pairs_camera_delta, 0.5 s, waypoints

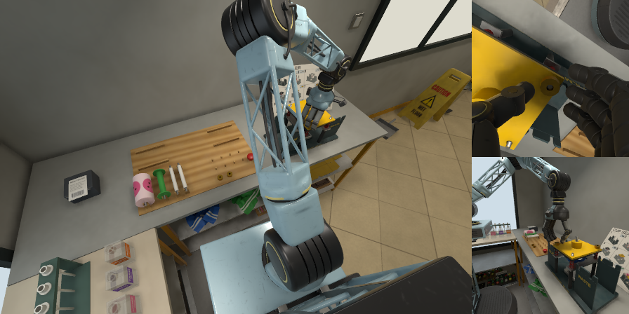R 364 -177 946, 0 60 80, -61 63 -48, 41, tips 0 -33 176, 30 31 178, 0 31 178, -30 31 178. Base. Head -19 53. Camera 889, 0 -60 -80

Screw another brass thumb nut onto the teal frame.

position x=+0 y=-8 z=-11 rotation rx=-0.1 ry=+0.1 rz=+0.0 grip=+1 thumb thumb_x=+0 thumb_y=+0 thumb_z=+0 index index_x=+0 index_y=+0 index_z=+0 middle middle_x=+0 middle_y=+0 middle_z=+0 ring ring_x=+0 ring_y=+0 ring_z=+0
